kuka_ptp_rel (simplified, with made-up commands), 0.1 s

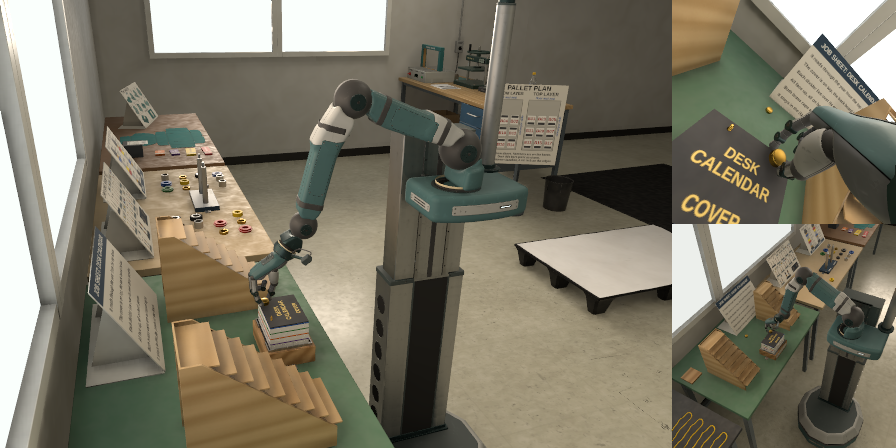R joints 95 59 106 -22 0, 31 -549 961, 0 0 -100, -8 -100 0, 2, tips 1 34 124, 29 57 125, 7 45 70. Torso joints 878. Base. Camera 1361 -820 1750, -87 31 -38, 33 94 2

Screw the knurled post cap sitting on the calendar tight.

GRIP(0.0)
SET_thumb({thumb_x 2.8, thumb_y -2.0, thumb_z 0.7})
